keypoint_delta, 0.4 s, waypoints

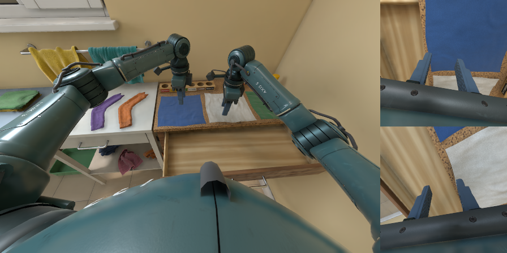R 150 369 416, -3 100 3, 11 -3 99, 45. L -37 355 469, 1 100 0, 14 0 99, 43. Base. Camera 1272, 0 76 65, 100 0 0

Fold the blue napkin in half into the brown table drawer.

R480492524503497488506503488 L503505500499501500499501500 B500500500
